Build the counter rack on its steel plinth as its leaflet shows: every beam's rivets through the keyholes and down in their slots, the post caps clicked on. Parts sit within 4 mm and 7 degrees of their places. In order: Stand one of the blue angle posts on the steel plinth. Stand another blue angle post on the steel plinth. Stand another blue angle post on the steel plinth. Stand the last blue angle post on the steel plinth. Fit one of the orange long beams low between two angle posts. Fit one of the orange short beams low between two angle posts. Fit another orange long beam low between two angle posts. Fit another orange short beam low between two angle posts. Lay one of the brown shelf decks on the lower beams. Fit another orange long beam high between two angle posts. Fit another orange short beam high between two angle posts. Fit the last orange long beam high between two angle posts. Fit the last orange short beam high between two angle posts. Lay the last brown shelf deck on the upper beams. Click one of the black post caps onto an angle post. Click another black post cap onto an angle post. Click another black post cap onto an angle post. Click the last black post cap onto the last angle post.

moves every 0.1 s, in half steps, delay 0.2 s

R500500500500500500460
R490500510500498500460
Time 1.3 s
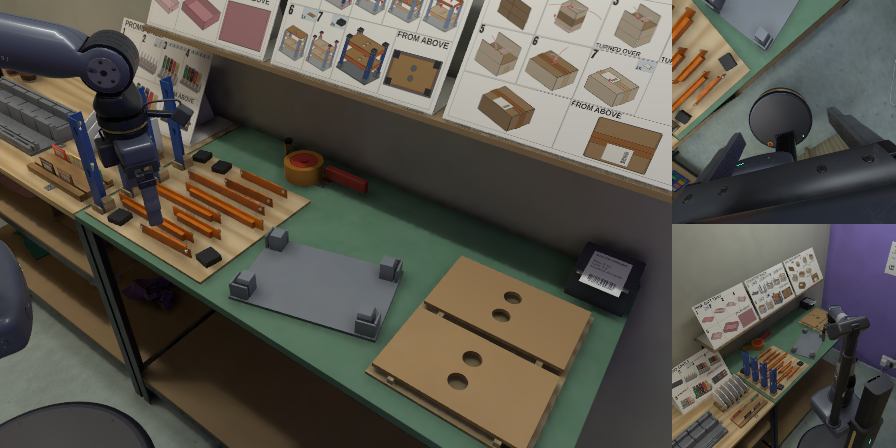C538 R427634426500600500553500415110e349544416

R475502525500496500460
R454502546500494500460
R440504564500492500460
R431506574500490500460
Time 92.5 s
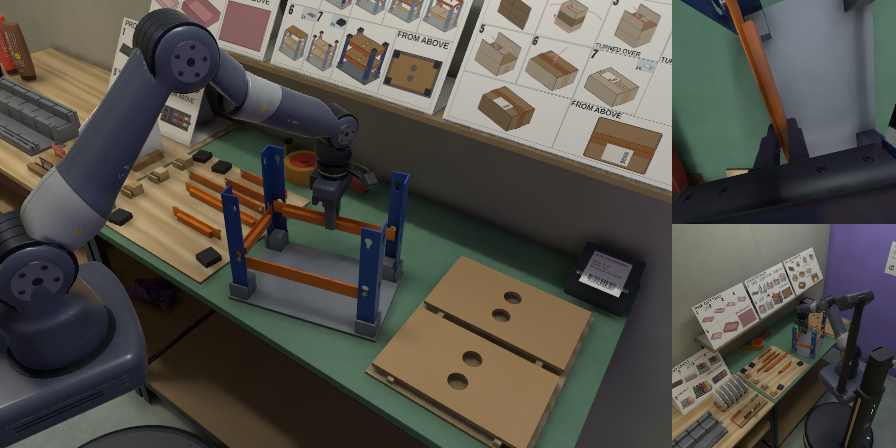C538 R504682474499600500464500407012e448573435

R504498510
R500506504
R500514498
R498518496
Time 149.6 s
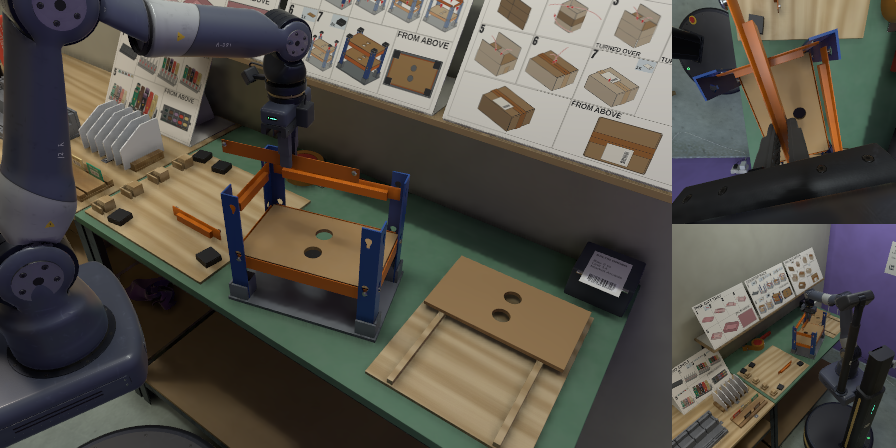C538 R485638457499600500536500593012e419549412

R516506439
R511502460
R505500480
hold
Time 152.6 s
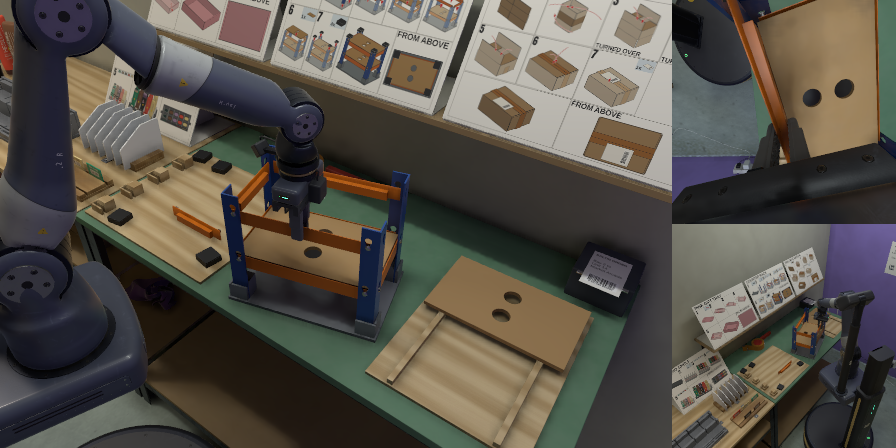C538 R489658437500600500536500593023e426550410

hold
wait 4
R498500500
hold
hold
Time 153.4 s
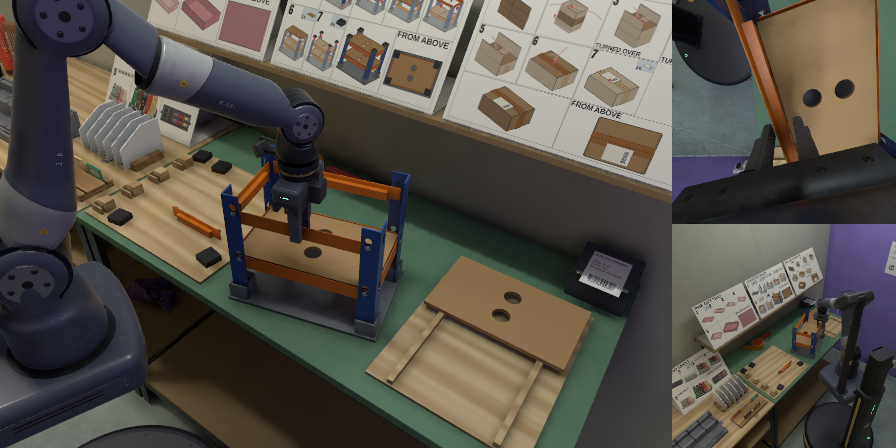C538 R489658437500600500536500593026e426550410

hold
R500474498
R498448500
R490430508
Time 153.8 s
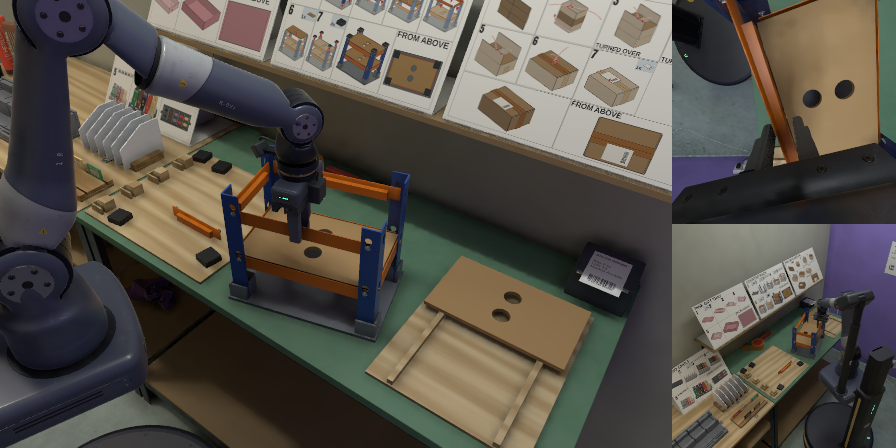C538 R489656437500600500536500593026e425550409

R481426517
R473442525
R467464531
R469482529
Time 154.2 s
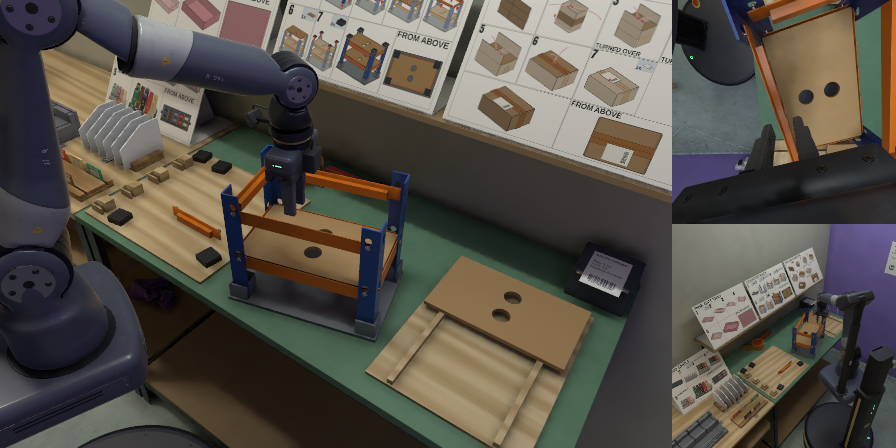C538 R485642441500600500536500593026e417547407

R471490527
R459492539
R444490552500502500500
R448492550500504500500
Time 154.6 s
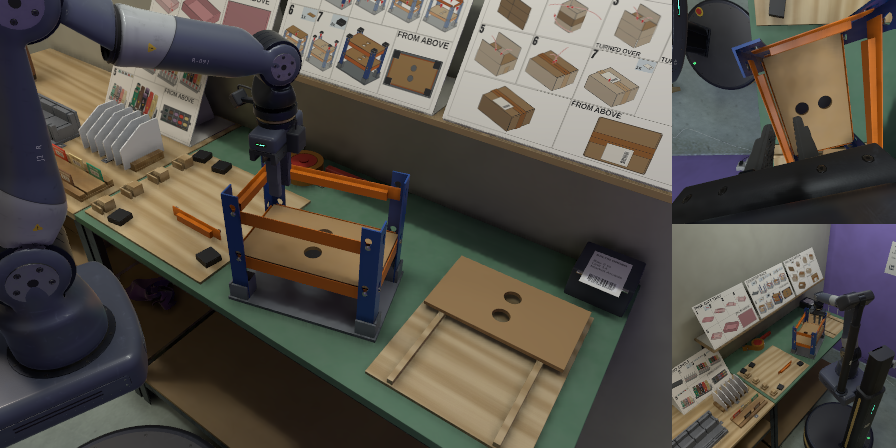C538 R478639448500600500536500593026e412546407

R459496539502504500500
R467502531502504500500
R469508529
R459522539500506502500
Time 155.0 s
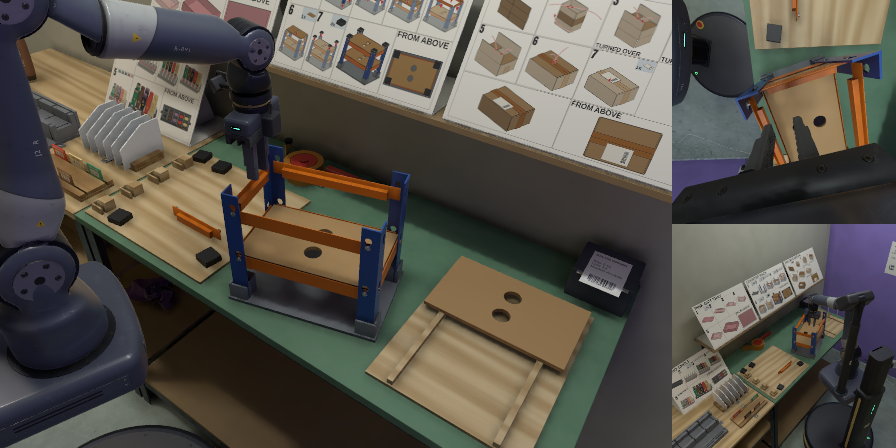C538 R468638458501600500539500592026e408546408

R444540554500508502500
R440556560500508500500
R440564558502508500500
R442570556502510500500
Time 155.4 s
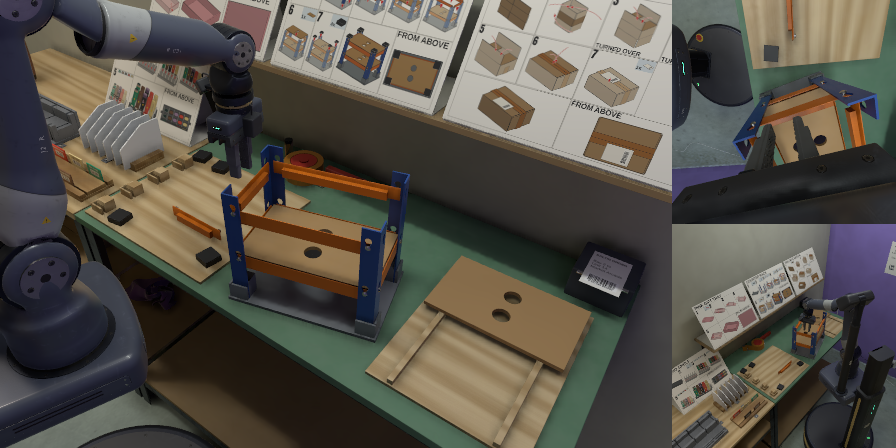C538 R457647469500600499543501590026e409546413

R444574556502510500500
R446574554502508500500
R446574552502508500500
R444574552500508500500
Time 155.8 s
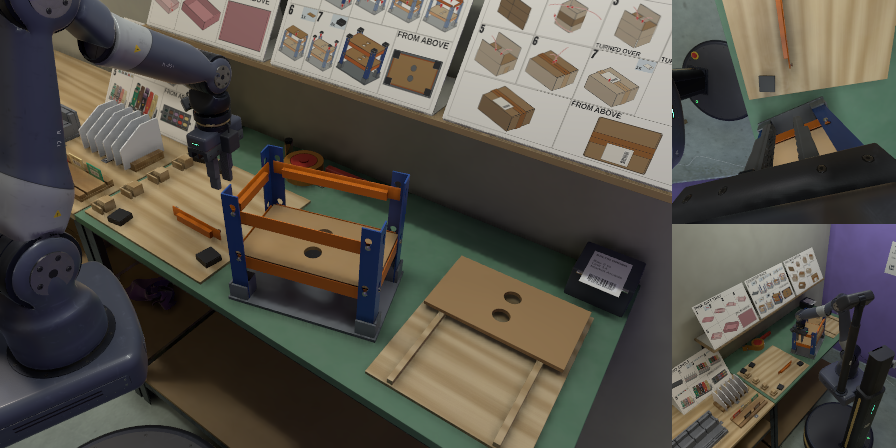C538 R445662481500600500549500587026e411550425

R444576552500508500500
R446576554502508500500
R448574552502508500500
R450570548502508500500
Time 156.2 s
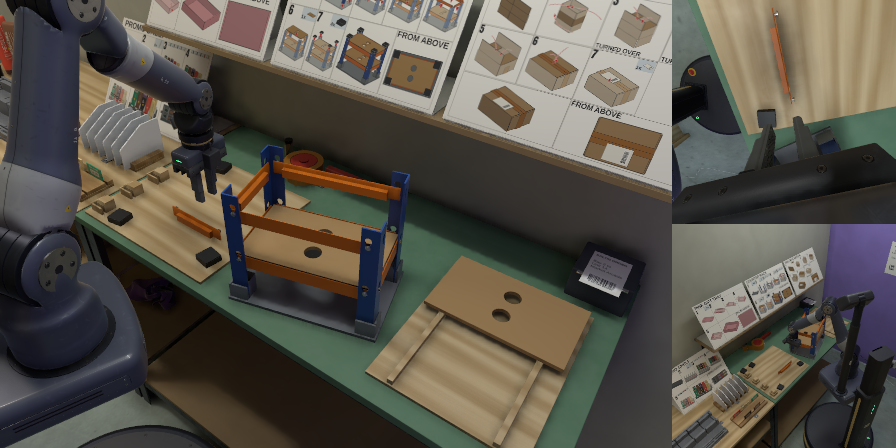C538 R433679493501600499555500584026e411557441

R454562542502508500500
R467546531502506502500
R479528519
R490512508500502500500
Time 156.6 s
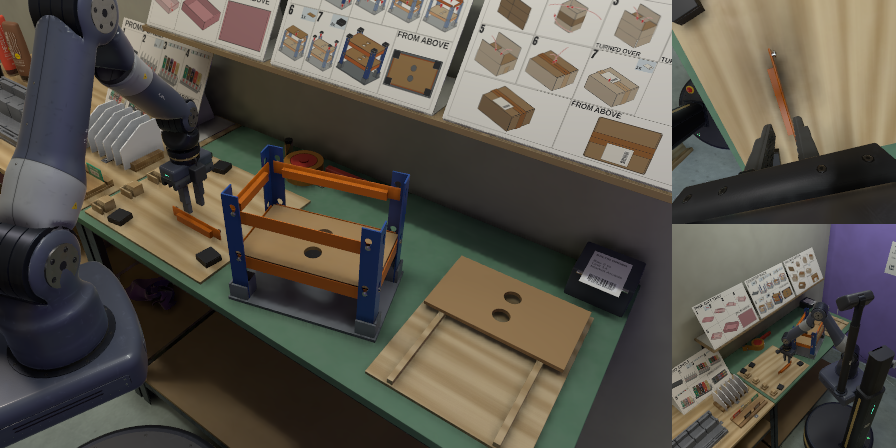C538 R423693502501600499559500580026e409566454

hold
hold
hold
hold
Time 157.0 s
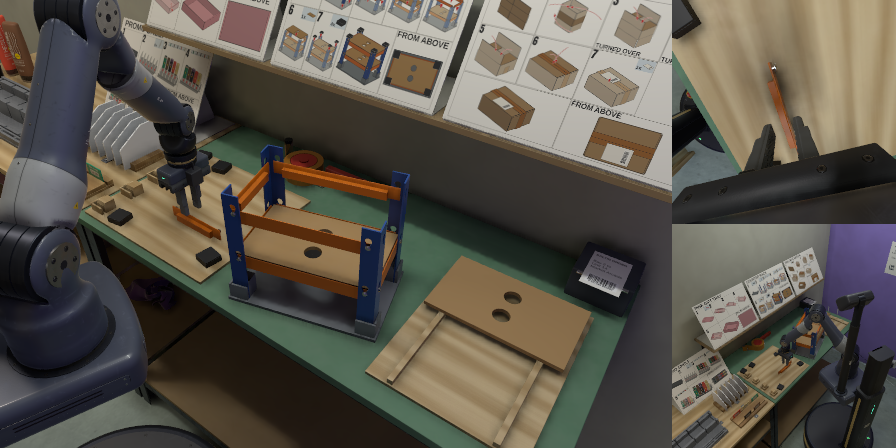C538 R422695504501600499560500580026e409567455

hold
R502498496
hold
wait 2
R500514498
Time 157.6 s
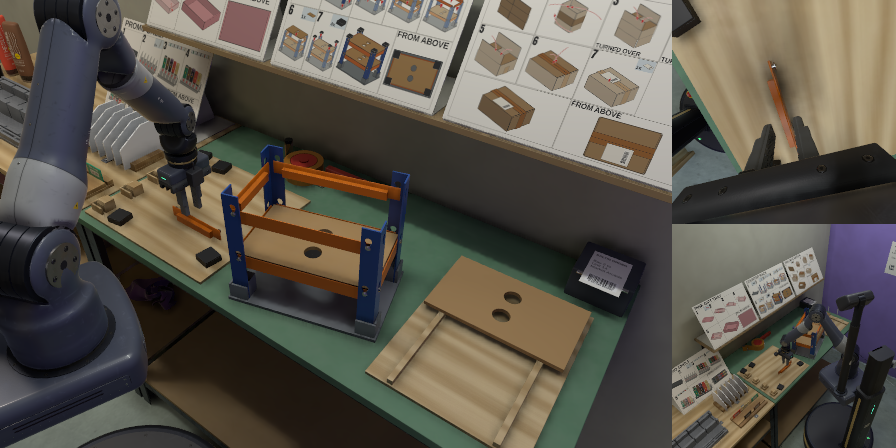C538 R422694503501600499560500580026e409567455

R500530498502500500500
R500544498
R500546498
R500538498
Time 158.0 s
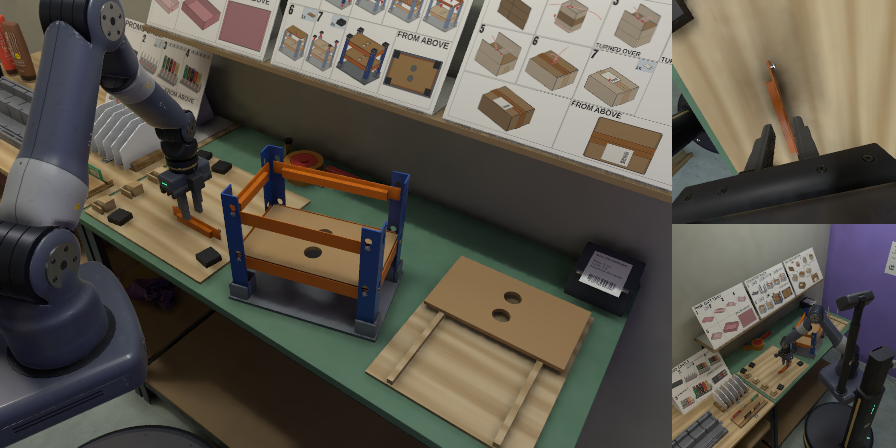C538 R422700503501600500560500580026e410571458

R500526498
R500512498
hold
hold
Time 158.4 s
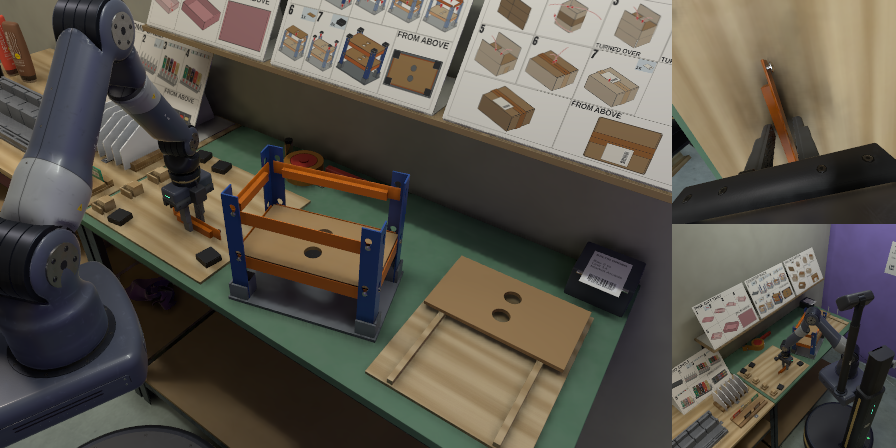C538 R422707503501600500560500580026e411575462

R498498498500500500474
hold
R500498498
hold
hold
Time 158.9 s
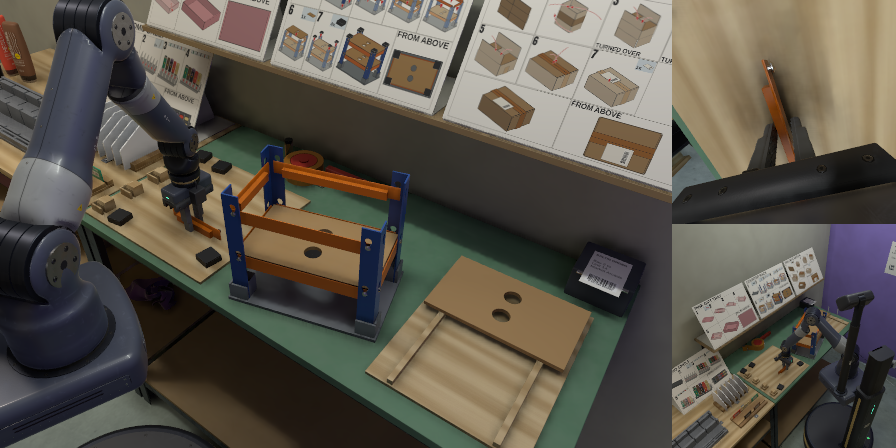C538 R422707503501600500560500580013e411574462

hold
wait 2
R500476498
R502450498
R510426494500506500500
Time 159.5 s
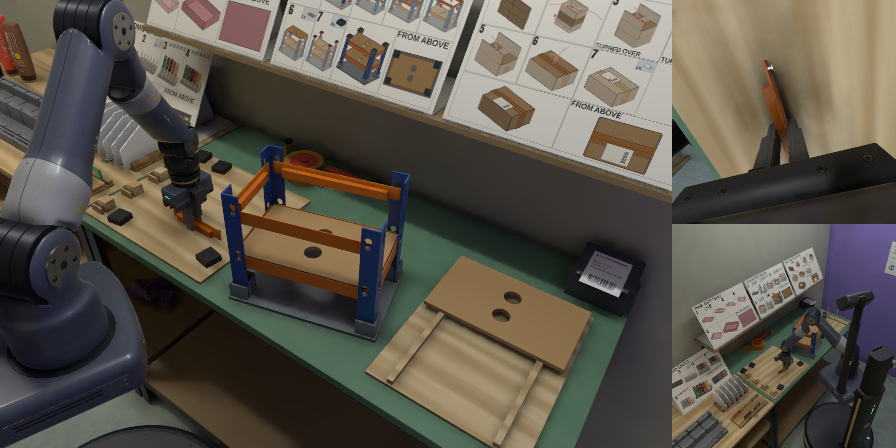C538 R422705503501600500560500580012e410573461

R520410489500514500500
R533412485500524500500
R545422482500532500500
R551430480500534500500
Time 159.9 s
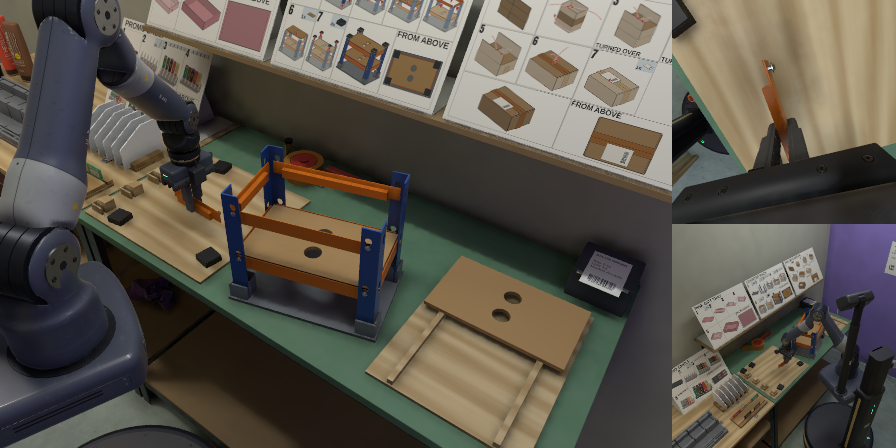C538 R426688502501600500568499573012e410563450

R551430478500534500500
R549432478500536500500
R551432480500536500500
R551432480500534500500
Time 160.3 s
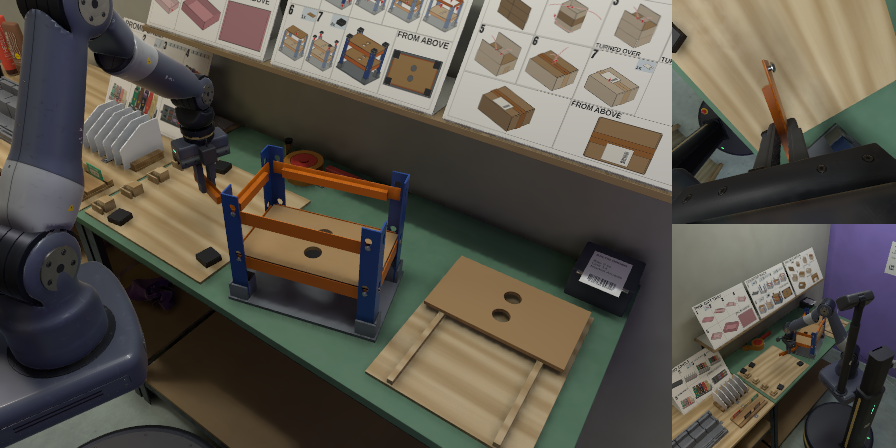C538 R437672497500600501585499552012e412557439

R549432478500534500500
R551430478500536500500
R551432478500536500500
R551434478498536500500
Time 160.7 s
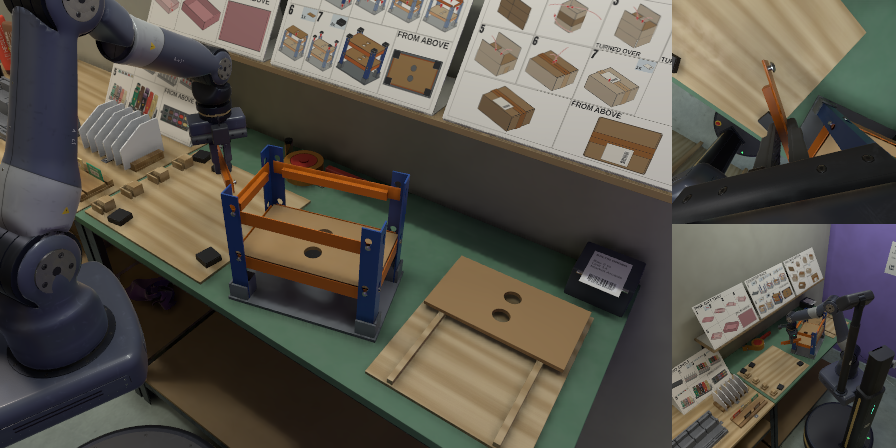C538 R448658493500600501596499528012e413553431

R551434478500536500500
R553438478500534500500
R553442478500534500500
R555448476500536498500
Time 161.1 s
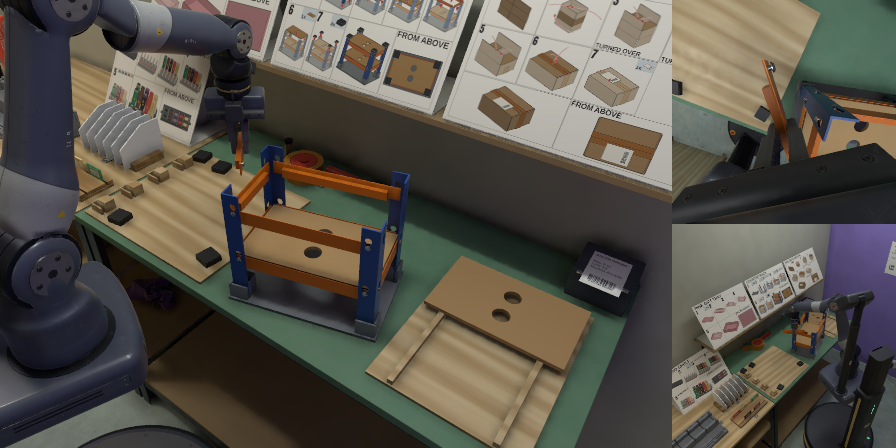C538 R460643489500600500600500501012e414551425

R559452474500534498500
R559464476500532500500
R555476478500530500500
R541488481500522500500
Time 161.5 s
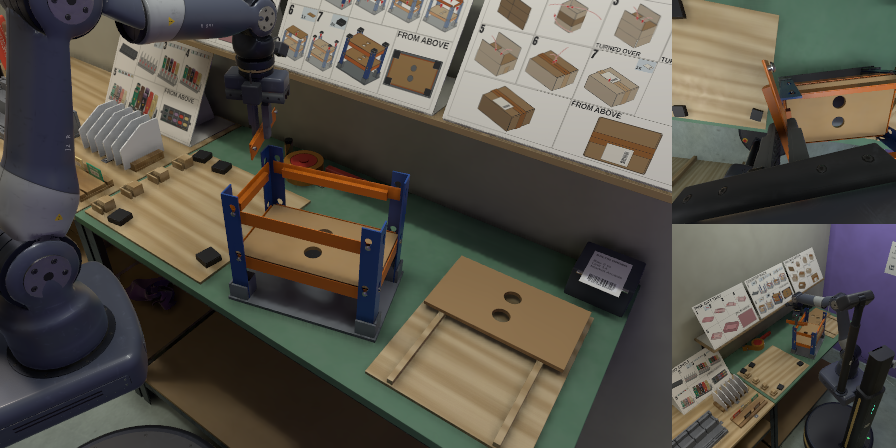C538 R472634484501600501597500475012e418551423

R529492485500514500500
hold
R504498496
R500500498
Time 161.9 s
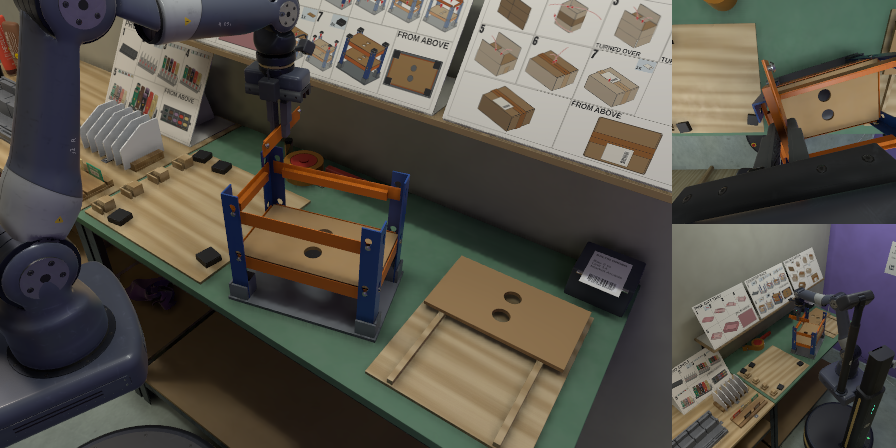C538 R479632481500600500593500464012e421552423

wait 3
R498498498
hold
R498498498
hold
hold
B501497500
B504488500
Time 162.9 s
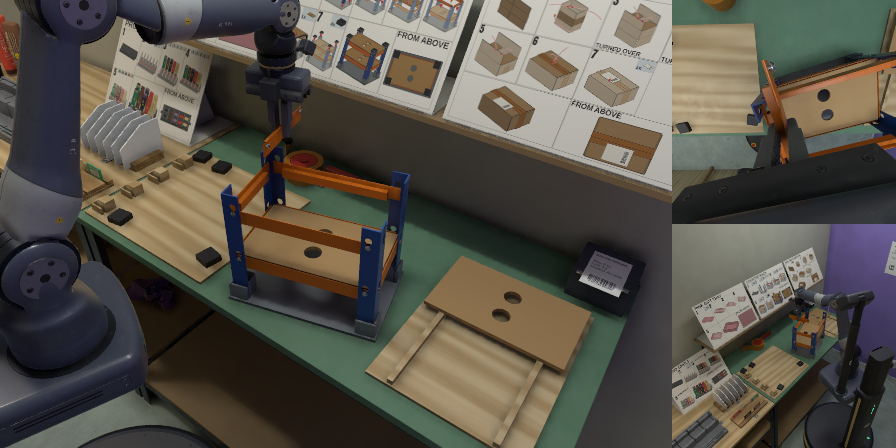C538 R479632481501600500593500464012e421552423

B509476500
B514464500
R502500496 B517455499
B519448499
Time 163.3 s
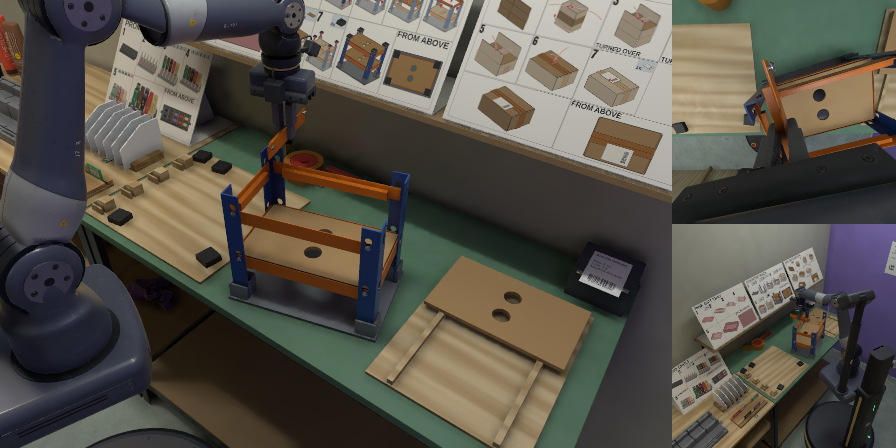C538 R485632477501600500593499464012e429552417

B521443499
B522442500
B521444500
B519449499
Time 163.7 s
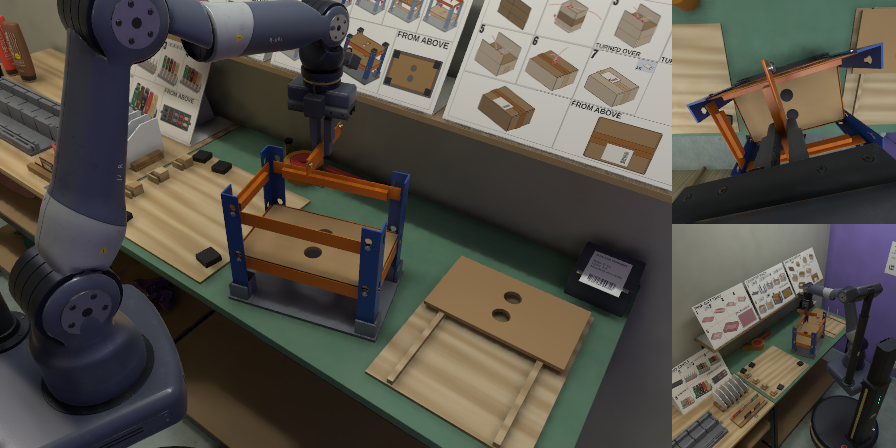C538 R505632461501600500593500464012e449552401

B516456499
R498498500 B513466500
B508478500
B503491500
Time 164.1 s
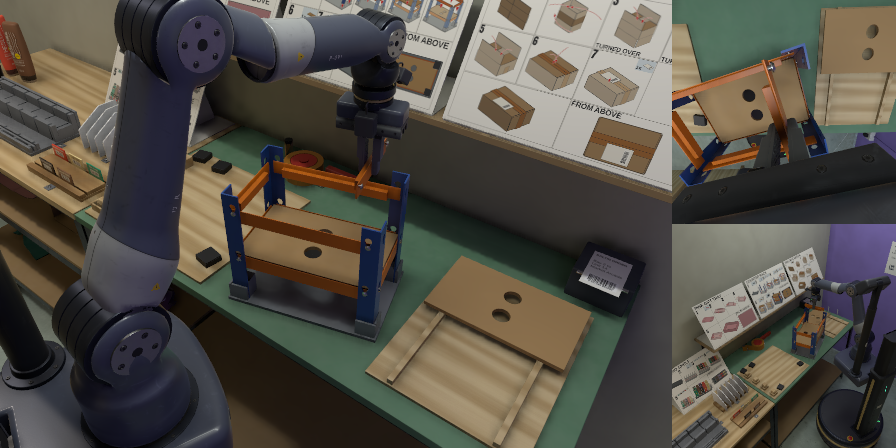C538 R523632447500600500593500464012e466552388

hold
hold
hold
hold
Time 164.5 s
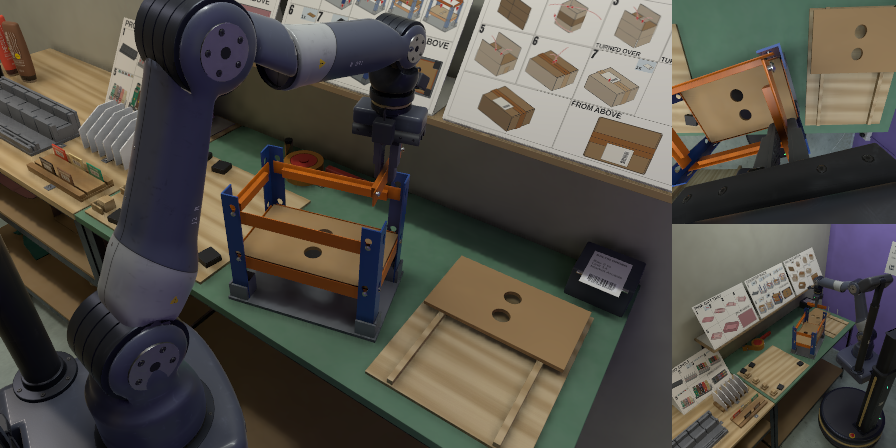C538 R526632445501600500593500464012e468552387

hold
hold
R502516500
R504534502
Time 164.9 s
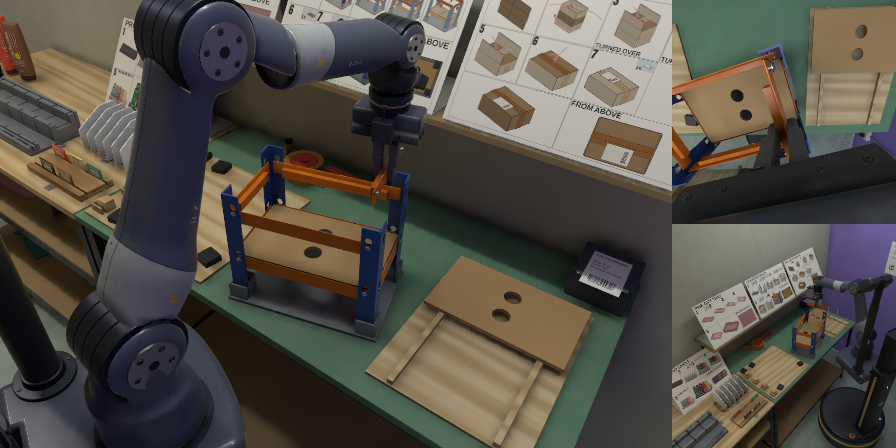C538 R526632445501600500593500464012e468552387

R504536502
R502526500
R500514498
hold
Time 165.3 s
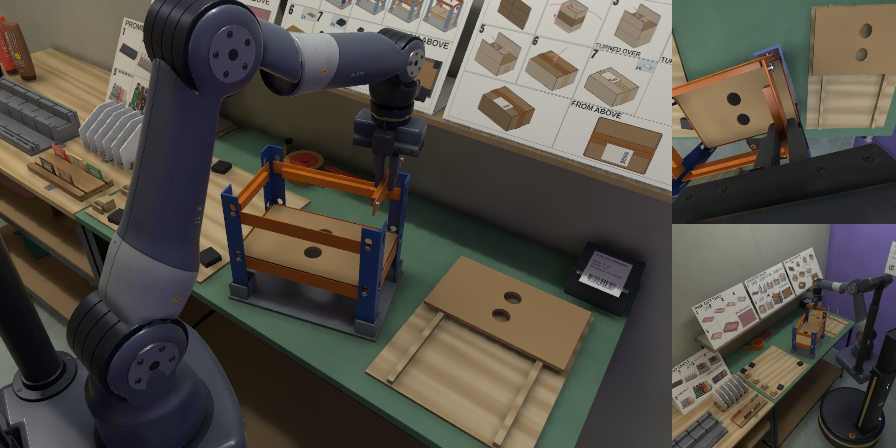C538 R527639446500600500593500464012e470553389

R500498498
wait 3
R498520498500500502500
R498540500
R502552500
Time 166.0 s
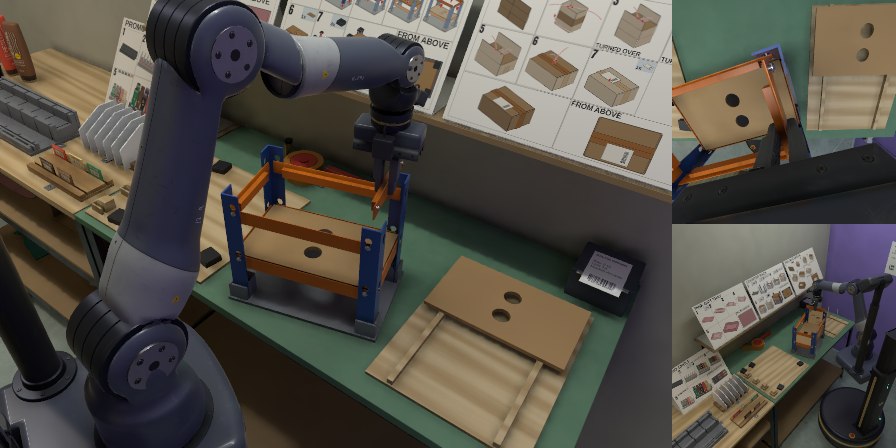C538 R527641446500600500593500464012e470554389

R502552498
R504542494
R506528494
R510512494
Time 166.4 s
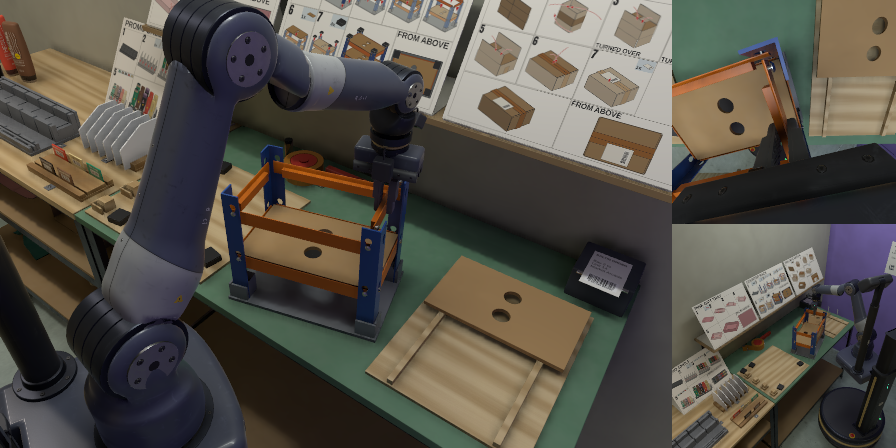C538 R527653446499600500593500464012e473556392

R510502494
R510498492
R508500494
R506506496
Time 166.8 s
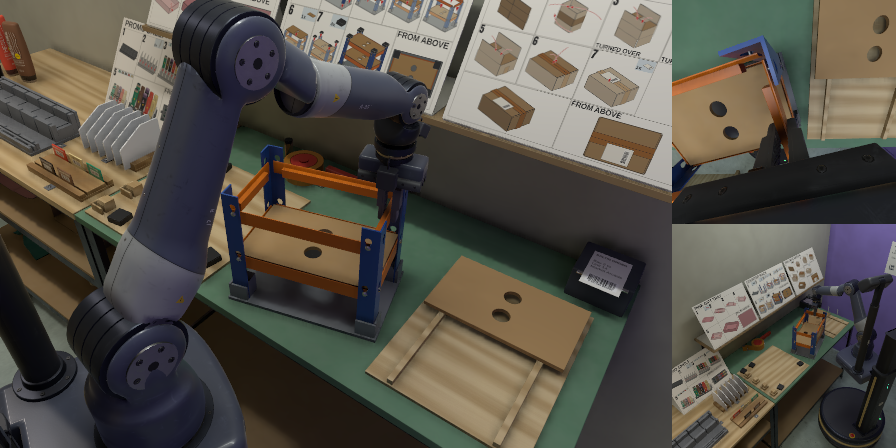C538 R529654445499600500593501464012e475557392

R500514498
R498518498
R498516498
R498508498
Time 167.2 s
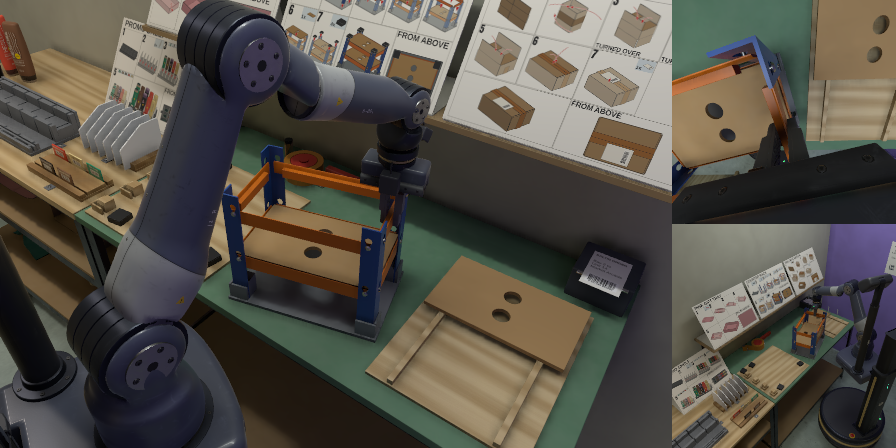C538 R530657444500600500593500464012e476558393

hold
hold
hold
R498500498500500500514
hold
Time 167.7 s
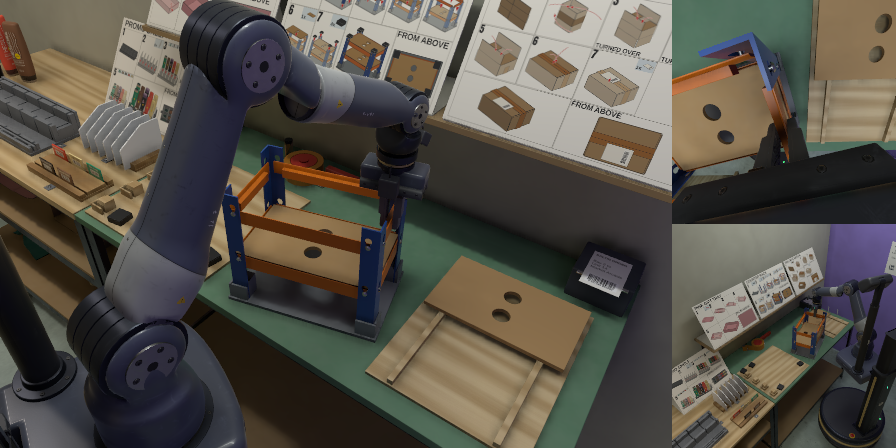C538 R530658444500600500593500464012e476558394

hold
hold
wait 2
R500474498
R500448498500498500500
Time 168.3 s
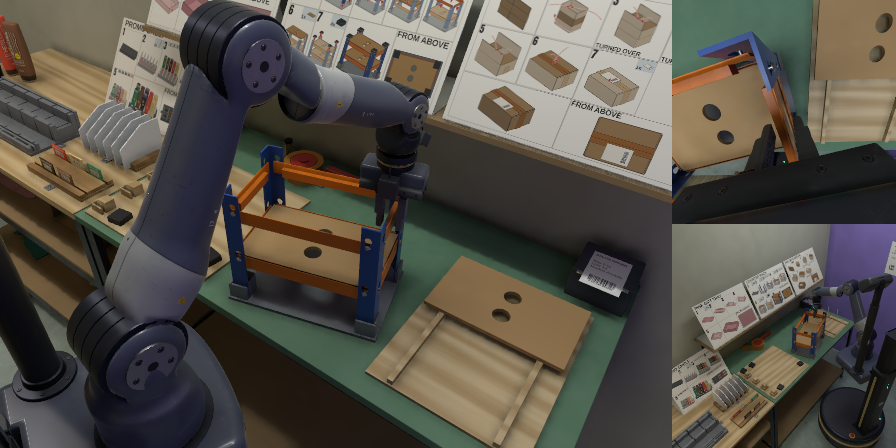C538 R530658444500600500593500464026e476558394

R506432496500496500500
R516434497500492500520
R526454495500488500500
R530480493500486500500
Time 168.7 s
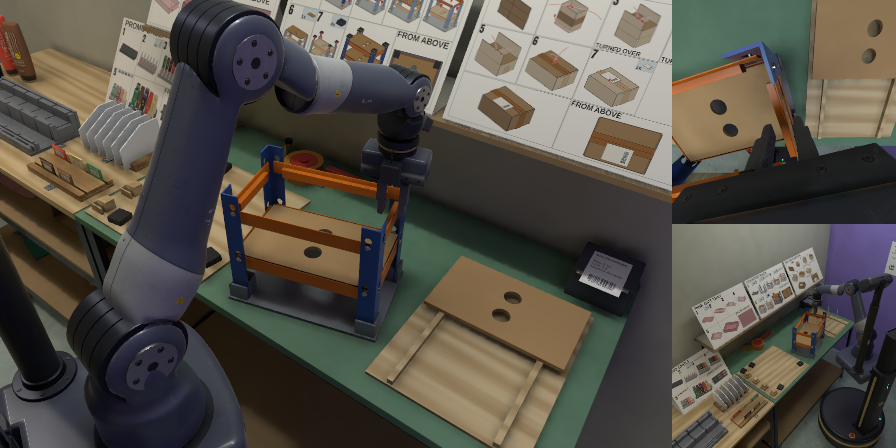C538 R531647444500600500594500466026e474556391

R530498493500486500500
R530508495500486500500
R540522493500478500500
R554536492500468500500
